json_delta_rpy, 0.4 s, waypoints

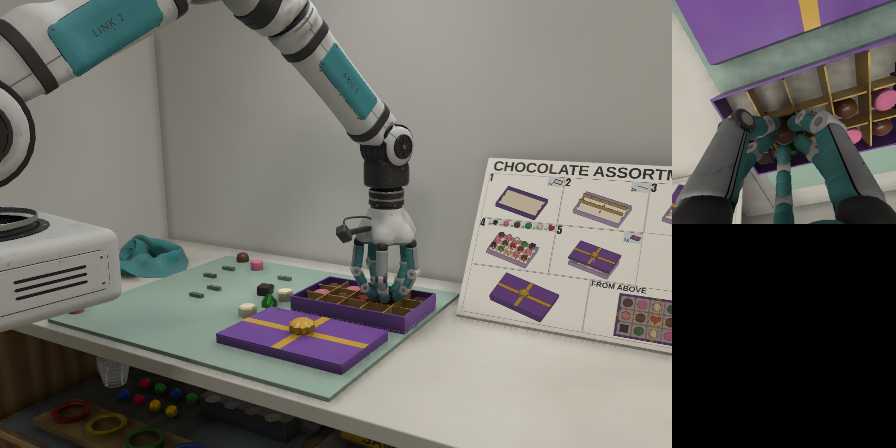R 667 -94 52, 0 0 -100, 88 47 0, 25, tips 0 -21 146, 20 -7 147, 12 17 146, -12 16 147, -20 -6 147. Base. Camera -185 -714 401, 74 64 -21, 65 -76 -1

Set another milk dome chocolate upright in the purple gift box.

{"arm": {"position": {"x": -0.5, "y": -0.5, "z": 11.5}, "grip": 0.28, "thumb": {"thumb_x": 0.0, "thumb_y": -10.9, "thumb_z": 0.7}, "index": {"index_x": 9.8, "index_y": -3.2, "index_z": 0.0}, "middle": {"middle_x": 6.8, "middle_y": 8.8, "middle_z": 0.9}, "ring": {"ring_x": -6.2, "ring_y": 9.0, "ring_z": -0.1}, "little": {"little_x": -10.8, "little_y": -3.1, "little_z": 0.0}}, "base": {"forward": -0.1, "left": -0.2, "turn_left": 0.0}}
